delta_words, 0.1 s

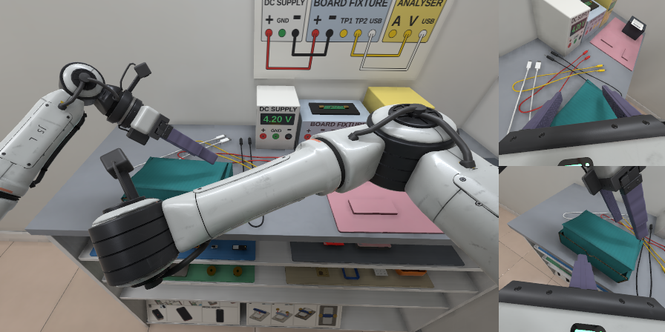R -174 365 274, -29 71 65, 91 0 41, 0. L -117 338 430, 68 72 16, 56 -37 -74, 100. Base. Camera 1278, 0 66 75, 100 0 0

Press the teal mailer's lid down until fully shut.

R right 0 L down 16 near 3 tipright 1 B500500500
